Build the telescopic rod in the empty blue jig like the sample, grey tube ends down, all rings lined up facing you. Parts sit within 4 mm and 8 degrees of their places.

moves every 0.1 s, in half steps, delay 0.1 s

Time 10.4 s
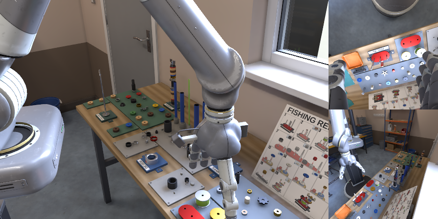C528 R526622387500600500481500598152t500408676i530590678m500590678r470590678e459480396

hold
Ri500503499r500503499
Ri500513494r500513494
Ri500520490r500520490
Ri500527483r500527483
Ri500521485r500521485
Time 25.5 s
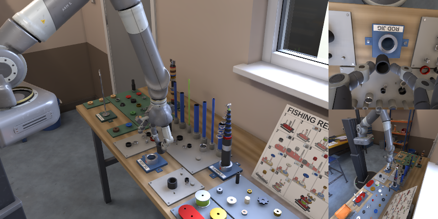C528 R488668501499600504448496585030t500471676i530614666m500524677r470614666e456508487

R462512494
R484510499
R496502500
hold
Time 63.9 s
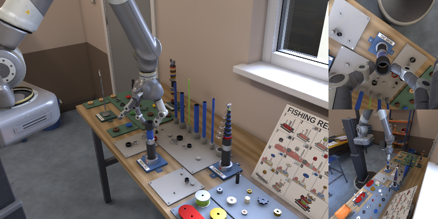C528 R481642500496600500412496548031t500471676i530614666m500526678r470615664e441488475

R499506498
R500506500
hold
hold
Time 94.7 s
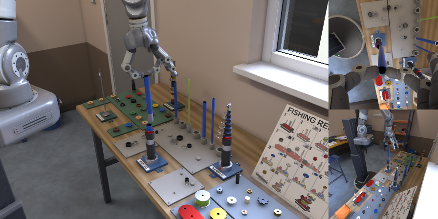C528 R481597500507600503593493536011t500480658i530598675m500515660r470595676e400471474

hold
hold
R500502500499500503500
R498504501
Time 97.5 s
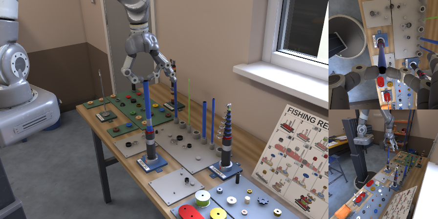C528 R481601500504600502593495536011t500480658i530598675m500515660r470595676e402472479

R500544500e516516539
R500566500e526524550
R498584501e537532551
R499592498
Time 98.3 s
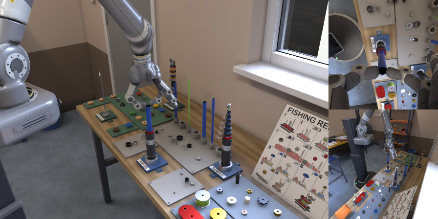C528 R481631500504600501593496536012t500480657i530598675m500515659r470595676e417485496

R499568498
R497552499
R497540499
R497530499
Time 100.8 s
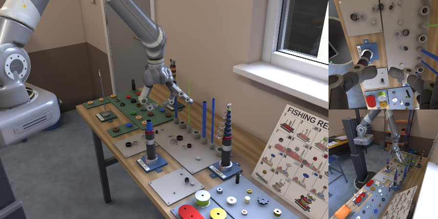C528 R494636518504600501593496536021t500476658i530621660m500521660r470620662e423496507

R605490550i500503497r500503497
R617492518503500496500r500506494
R620494497r500507494
R611496492
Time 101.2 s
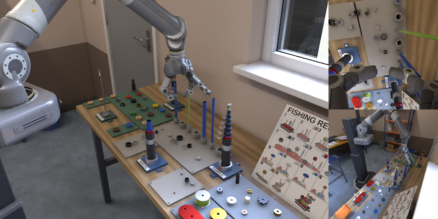C528 R519633530505600502593495536021t500476658i530625657m500521660r470618663e437511512

R594502498r500505496
R564510505r500502498
R537512504r500501499
R516508501
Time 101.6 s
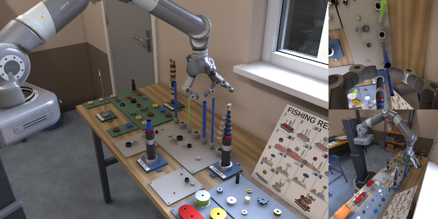C528 R536634530505600502593495536021t500476658i530625657m500521660r470624658e446519510

R504502500501500497500
hold
hold
R500510500
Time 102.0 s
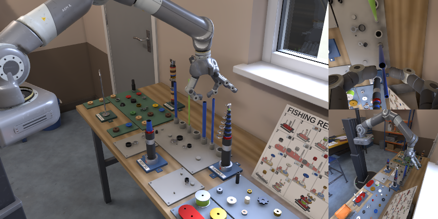C528 R538635531506600502593493536021t500476658i530625657m500521660r470624657e448521510

R502518499
R502520499
R500516500t500504500m500495500
R498510501t500505500
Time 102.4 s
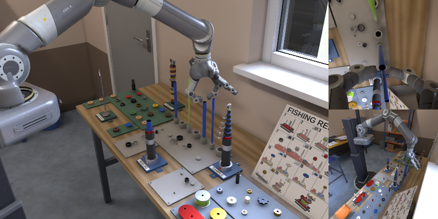C528 R538638530506600502593493536021t500476658i530625657m500521660r470624657e448523510

R500506500t500505500m500495500
R500504500t500504500m500495500
Rt500503500m500495500
Rt500504500m500494500
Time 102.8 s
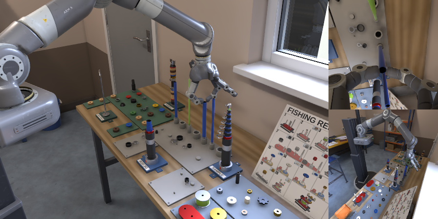C528 R538640531506600502593493536010t500482658i530625657m500515660r470624657e449524510

Rt500500499m500498499
Rt500503497i500496504m500494496r500497503
Rt500505495i500493506m500490493r500493506
Rt500506496i500493506r500493506
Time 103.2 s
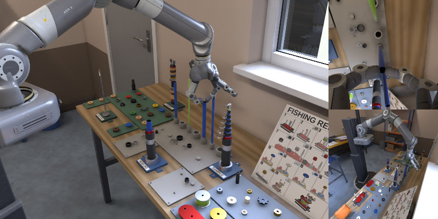C528 R538640531506600502593493536008t500482659i530624657m500513661r470624658e449523510

Rt500508496i500492506m500488494r500492506
Ri500492506r500492506
Ri500492506r500492506
R500496500i500492505r500492505
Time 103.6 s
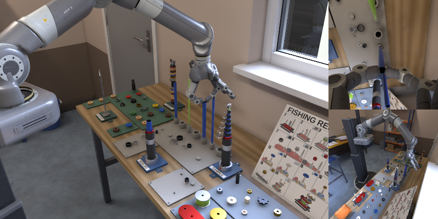C528 R538640531506600502593493536008t500482658i530613666m500513661r470613666e449524510

R500478500i500492505r500493505e490490502
R497454499i500493504r500494503e482476500
R486438493i500493504m500488493r500496502e475458494
R473430484500500500500e464442490
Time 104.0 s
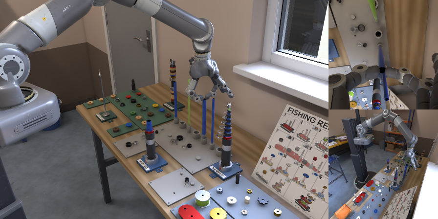C528 R538633530507600503593493536008t500482658i530604672m500513661r470604672e445518510

R446426470i500495502r500496502
R420424458
R409424452i500496501r500495502
R405426449i500496501
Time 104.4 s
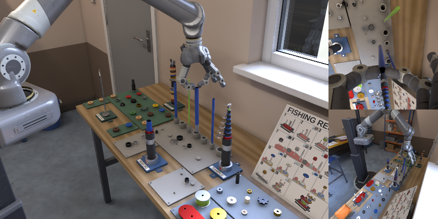C528 R524616523507600503593492536008t500482658i530598675m500513661r470600674e431498504

R405430449r500496501
R405430449
R405430449e412430435
R405432449e415436423
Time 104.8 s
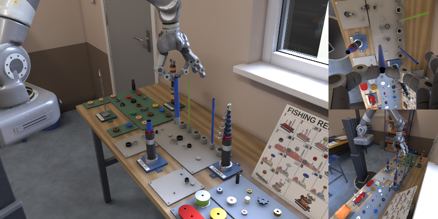C528 R506602513508600504593492536008t500482658i530594676m500513661r470595676e417484495

R409440452e424442410
R420448456
R440470466
R461488478
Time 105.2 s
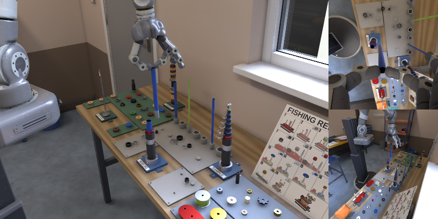C528 R486589503508600504593491536008t500482658i530594676m500513661r470595676e400470474

R482498491
hold
hold
R501498502
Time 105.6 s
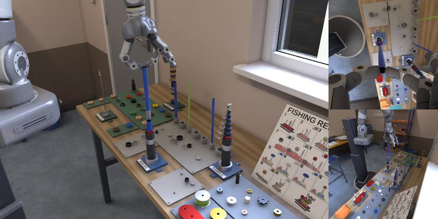C528 R481588500507600503593493536008t500482658i530594676m500513661r470595676e397468466

hold
R498502501
R498506501
R498508501
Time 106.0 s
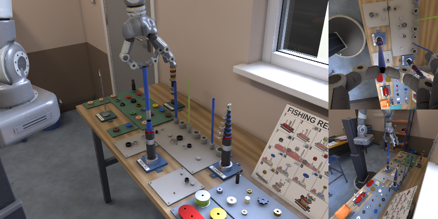C528 R481588500506600503593493536008t500482658i530594676m500513661r470595676e397468467

R500508500
hold
hold
hold
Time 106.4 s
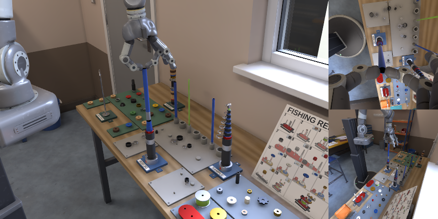C528 R481589500506600503593493536008t500482658i530594676m500513661r470595676e397469468

R500500500
R501502502
R501506502
R500508500
R499508498
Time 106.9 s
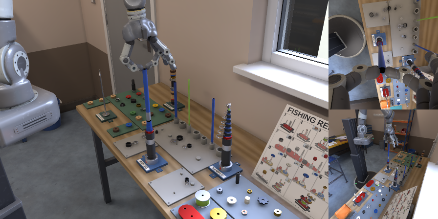C528 R481590500506600502593493536008t500482658i530594676m500513661r470595676e398469469

R500506500
R500506500
R500506500
hold
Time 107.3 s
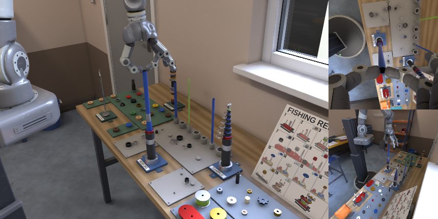C528 R481591500507600503593493536008t500482658i530594676m500513661r470595676e398469470

hold
hold
R500502500
R501504497
R501508497
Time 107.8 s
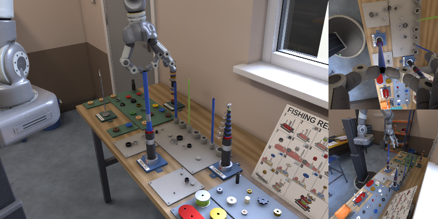C528 R481592500507600503593493536008t500482658i530594676m500513661r470595676e398469470

R502524499
R500544500
R501568502
R500588500
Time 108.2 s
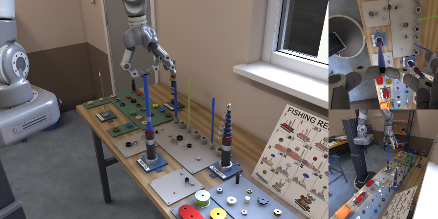C528 R481596500506600503593493536008t500482658i530594676m500513661r470595676e400470474

R500598500
R499600498
R499600498e549538557
R497598499e552540550
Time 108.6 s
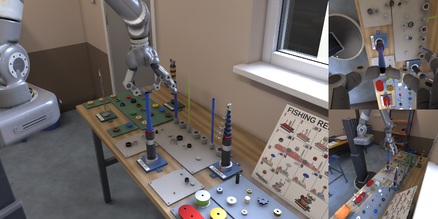C528 R481615500506600502593493536008t500482658i530594676m500514660r470595676e408477486

R498584501e550536536
R499570498e544532523
R499554498
R500542500
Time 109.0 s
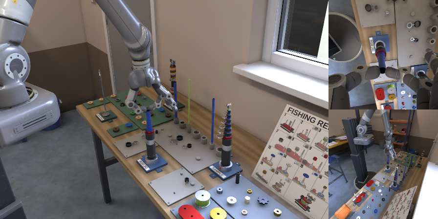C528 R481633500506600502593493536008t500482658i530594676m500514660r470595676e418484495

R500530500
R500520500
hold
hold
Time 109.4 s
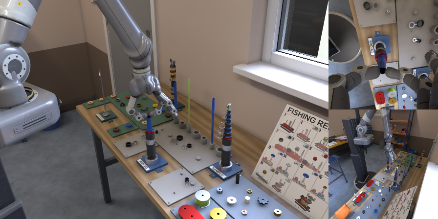C528 R481638500507600503593493536009t500482658i530594676m500514660r470595676e422487496

hold
R498502501t500503499m500493497
R498494501t500500501m500499500
R500494500t500498500m500501500
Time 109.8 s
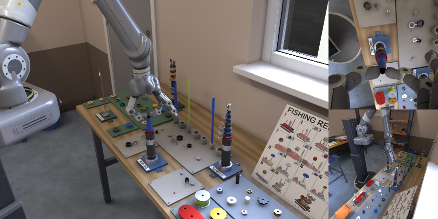C528 R481638500507600503593493536009t500482658i530594676m500514660r470595676e421487496

R500496500t500497500m500503500
Rt500495499i500502499m500507500r500502499
Ri500513493r500513493
Rt500497500i500522488r500520489
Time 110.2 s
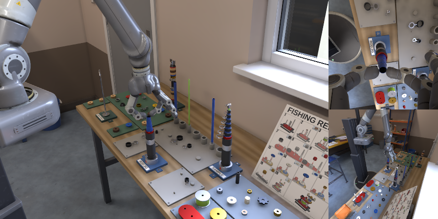C528 R481637500507600503593493536016t500478658i530595675m500518660r470596675e421486496

Rt500501500i500519489m500501500r500517490
R503488512t500501500i500512492r500513491
R506474528i500510493m500499500r500511492
R505470562i500508494
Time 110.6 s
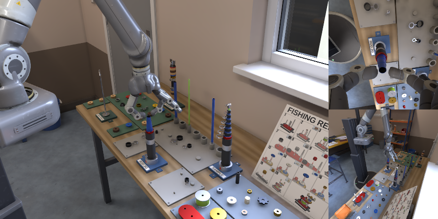C528 R481636501506600503593493536019t500478657i530616664m500520660r470616664e420486496

R500474599i500505496r500505496
R495478622
R489480627i500502498
R494480624e464528550
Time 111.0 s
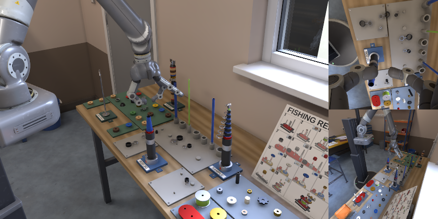C528 R481630521506600502593493536018t500478657i530623659m500520660r470625657e412488503

R507480623i500502498e476536551
R534484619i500503497e499546549
R560486609502500499500
R581490597
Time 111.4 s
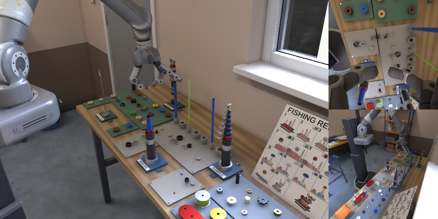C528 R485625551507600502593493536018t500478657i530622659m500519660r470625657e409500517

R593492589
R590502584
R577514579503498496500
R553526557
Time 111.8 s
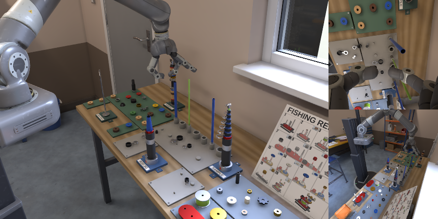C528 R504625571506600502593493536018t500478657i530622659m500519660r470625657e423517525

R531532532504500498500
R514522511
R505508502
hold
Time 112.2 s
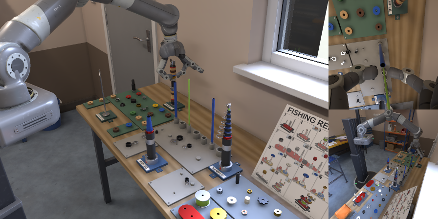C528 R509630578507600502593492536018t500478657i530622659m500519660r470625657e427524526

hold
R502510499
R501520497
R501522497
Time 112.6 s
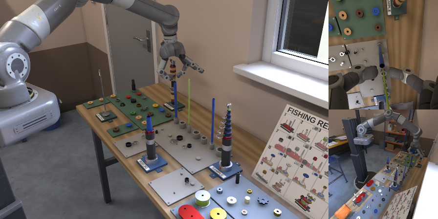C528 R509631578508600503593492536018t500478657i530622659m500519660r470625657e427524527

R502516499t500504500i500502498m500496500
R502512499t500505500m500495500
R500508500m500495500
Rt500504500i500503497m500495500
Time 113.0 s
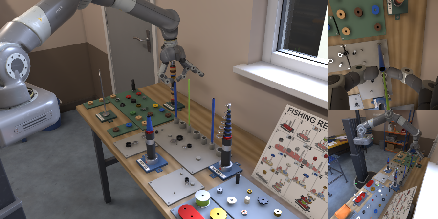C528 R510635577508600503593492536013t500480657i530621660m500517660r470625657e428526527

Rm500495500
Rt500503500m500495500
Rt500499500m500499500
Rt500503498i500502498m500494496r500498501
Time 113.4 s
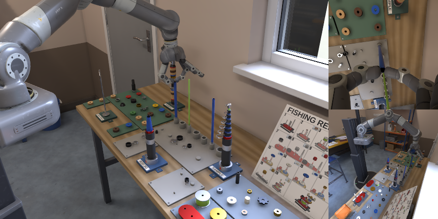C528 R510635577508600503593492536005t500483658i530621661m500512661r470625657e428526527

Rt500507495i500499501m500488492r500495505
Rt500510494i500495504m500484489r500493506
Ri500493505r500492506
Rt500511494i500492506m500482489r500492506
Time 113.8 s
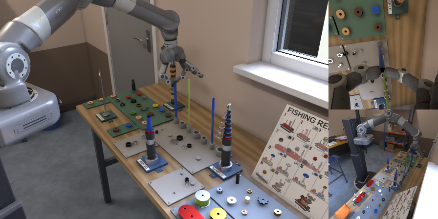C528 R509635577508600503593492536005t500483658i530617664m500512660r470619662e428526527

Ri500492505r500492506
R500496500i500492505r500492505
R500476500r500492505e492494502
R499454498i500494504r500492505
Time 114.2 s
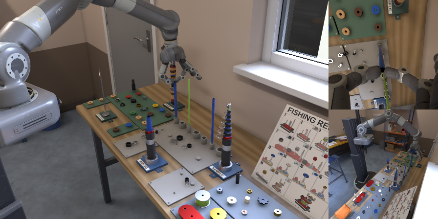C528 R509634577507600503593492536005t500484658i530606671m500512661r470608670e427526527

R493438486i500494503r500492505
R489430463
R477428433
R466428408i500497501r500499500
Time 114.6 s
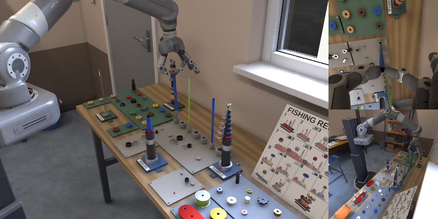C528 R508622574508600503593491536005t500483658i530600674m500512661r470600674e424517524

R460430397i500496502
R461432393
R462434392i500497501r500498501e455420437
R461434394
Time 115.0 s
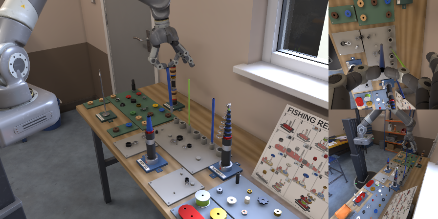C528 R499605549508600504593491536005t500483658i530596676m500511661r470599675e411491508

R461434393
R462436392
R461436390
R461438393
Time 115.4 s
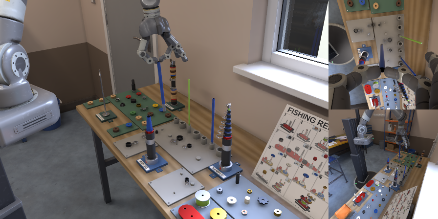C528 R492592529508600504593490536005t500483658i530595676m500511661r470597676e404479493

R463444398
R467452407
R476472430
R485488454
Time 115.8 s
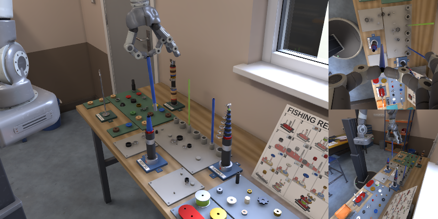C528 R483579504508600505593491536005t500483658i530595676m500511661r470597676e396467462

R494496478
hold
hold
R501500502498500501500
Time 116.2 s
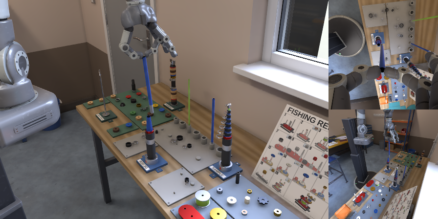C528 R481578500508600503593491536005t500483658i530595676m500511661r470597676e396467459

hold
R500500500
hold
R499502498499500503500
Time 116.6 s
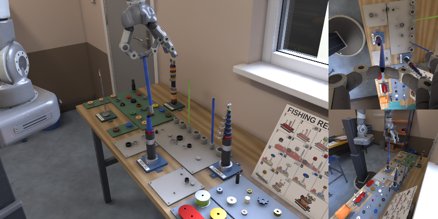C528 R481579500507600503593492536005t500483658i530595676m500511661r470597676e396467460

R500504500498500505500
R501504502496500506500
R500504500496500506500
R499502498498500505500
